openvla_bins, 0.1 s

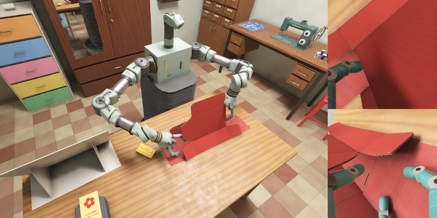R 85 200 982, 75 34 57, -63 65 43, 72, tips 0 -42 147, 34 28 147, -39 26 147. L 342 41 1059, -26 80 54, -91 -2 -41, 70, tips 0 44 147, 29 -29 145, -38 -22 147. Base. Camera 876, 1 -70 -71

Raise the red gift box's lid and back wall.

128 128 128 128 128 128 134 128 128 128 128 128 127 129 127 128 128 128 128 128 128 128 98 128 128 128 129 129 128 128 128 128 128 128 128
